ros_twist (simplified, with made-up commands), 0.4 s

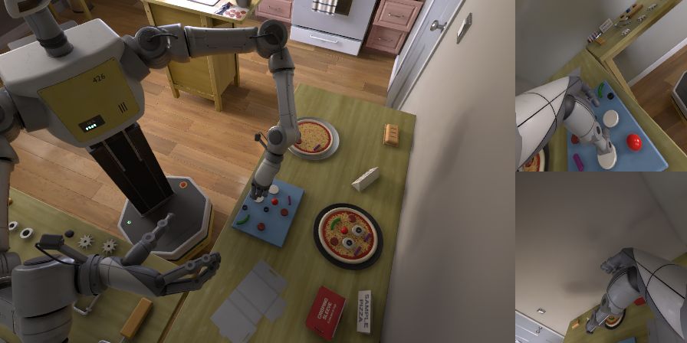R 709 -39 1344, -10 98 -17, 99 10 2, 104, tips 9 -10 133, 25 112 135, 7 113 135, -11 113 131. L 549 288 914, 0 -2 -100, -34 94 -2, 31, tips 14 -18 123, 16 -84 124, 7 -47 80, -11 -44 71. Camera 917 -65 1831, -40 37 -84, 67 74 0

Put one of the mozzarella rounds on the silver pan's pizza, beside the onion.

right_twist: {linear: {x: 0.000, y: -0.001, z: 0.000}, angular: {x: 0.00, y: 0.00, z: 0.00}}
right_gripper: {position: 0.104}
right_thumb: {thumb_x: 0.000, thumb_y: 0.000, thumb_z: 0.000}
right_index: {index_x: 0.000, index_y: 0.000, index_z: 0.000}
right_middle: {middle_x: 0.000, middle_y: 0.000, middle_z: 0.000}
right_ring: {ring_x: 0.000, ring_y: 0.000, ring_z: 0.000}
left_twist: {linear: {x: 0.006, y: -0.025, z: -0.036}, angular: {x: -0.01, y: -0.01, z: -0.18}}
left_gripper: {position: 0.031}
left_thumb: {thumb_x: 0.000, thumb_y: 0.000, thumb_z: 0.000}
left_index: {index_x: 0.000, index_y: 0.000, index_z: 0.000}
left_middle: {middle_x: 0.000, middle_y: 0.000, middle_z: 0.000}
left_ring: {ring_x: 0.000, ring_y: 0.000, ring_z: 0.000}
